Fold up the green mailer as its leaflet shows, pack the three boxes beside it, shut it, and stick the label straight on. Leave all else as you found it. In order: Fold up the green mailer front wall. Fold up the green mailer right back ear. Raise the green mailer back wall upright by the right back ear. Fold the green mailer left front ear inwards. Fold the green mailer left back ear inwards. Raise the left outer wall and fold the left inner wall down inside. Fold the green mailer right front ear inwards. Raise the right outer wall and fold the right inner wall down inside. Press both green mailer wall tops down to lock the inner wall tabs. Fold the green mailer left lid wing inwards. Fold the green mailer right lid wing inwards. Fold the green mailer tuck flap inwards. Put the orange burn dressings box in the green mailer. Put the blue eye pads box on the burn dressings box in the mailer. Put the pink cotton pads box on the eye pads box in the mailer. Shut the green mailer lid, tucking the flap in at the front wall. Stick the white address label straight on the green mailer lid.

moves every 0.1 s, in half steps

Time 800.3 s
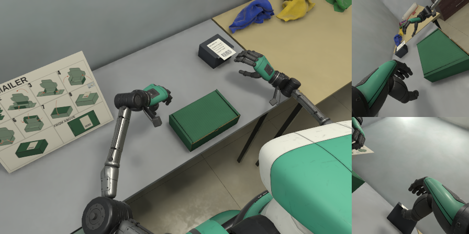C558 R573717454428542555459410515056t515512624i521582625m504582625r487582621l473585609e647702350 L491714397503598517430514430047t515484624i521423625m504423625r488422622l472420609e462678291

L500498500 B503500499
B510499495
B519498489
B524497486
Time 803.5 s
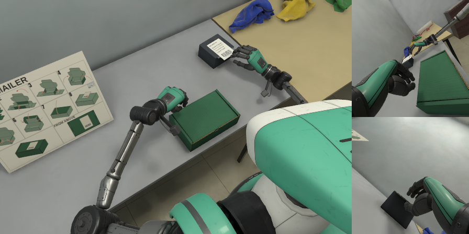C558 R571725471430542558460410517020t515530624i521565626m504565625r487566621l473568609e635702364 L510710396525591532443541429003t515462624i521444625m504443625r488442622l472440609e454686287

R481506520
R483502520
R483500520
R483502520
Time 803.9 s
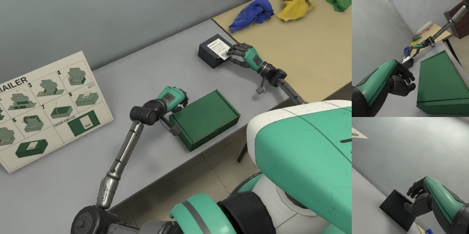C558 R567726476430542558460410517021t515529624i521565626m505564625r487565621l473567609e629700369 L510710396525591532443541429004t515463624i521443626m504443625r488442622l472440609e454686287

R483502520
R489498512
R497498503
hold
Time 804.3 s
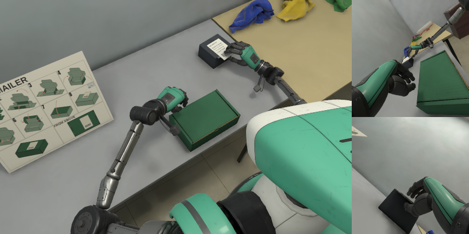C558 R565726478430542558460410517021t515529624i521565626m505564625r487565621l473567609e625699372 L510710396526591532443541429004t515463624i521443626m504443625r488442622l472440609e454686287

hold
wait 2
Rt500504500i500494500m499496500r500496500l500495500
hold
Rt500505500i500494500m500495500r500496500l500495500
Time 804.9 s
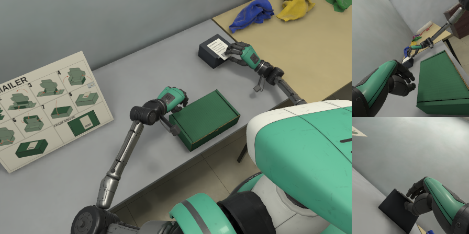C558 R565726478430542558460410517013t515532624i521560626m504561625r487562621l473563609e625699372 L510710396526591532443541429004t515463624i521443626m504443625r488442622l472440609e454686287

Rt500504500i500494500m500495500r500496500l500495500
Rt500504500i500494500m500495500r500496500l500495500
Rt500504500i500498499m500495500r500496500l500495500
Rt500504500m500495500r500496500l500495500
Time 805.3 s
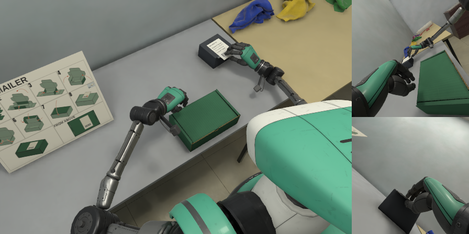C558 R565726478430542558460410517003t515537624i521556626m504555625r487557621l472557609e625699372 L510710396526591532443541429004t515463624i521443626m504443625r488442622l472440609e454686287

Rt500504500m500495500r500496500l500496500
Rt500505500i500499500m501500500r500495500l500497500
Rt500502499i500499500m500498499r500494500l500497500
Rt501507497i500496498m500496498
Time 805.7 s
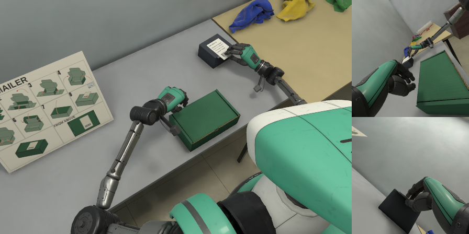C558 R565726478430542558460410517001t515540624i521557626m504555626r487551622l472552609e625699372 L510710396526591532443541429004t515463624i521443626m504443625r488442622l472440609e454686287

Rt501511495i499492497m500494497
R500500500t501512495i499492497m501494497r501498499
R500496500m501494497r501497499
R499490502r501498499
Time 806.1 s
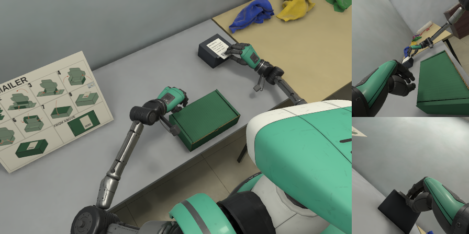C558 R565725478430542558460410517000t515542623i520556625m504554625r488550621l472551609e625699373 L510710396526591532443541429004t515463624i521443626m504443625r488442622l472440609e454686287

R497482503
R495478506t501509497
R494474508
R493472511
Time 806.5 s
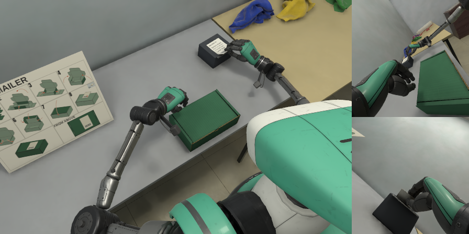C558 R564720479430542558460410517000t516543623i520556625m504552625r488548621l472551609e626698373 L510710396526591532443541429004t515463624i521443626m504443625r488442622l472440609e454686287

R491470511
R489470512
R489470512t500506498m500497498r500501500
R490468514t500504499i500494498m500497499
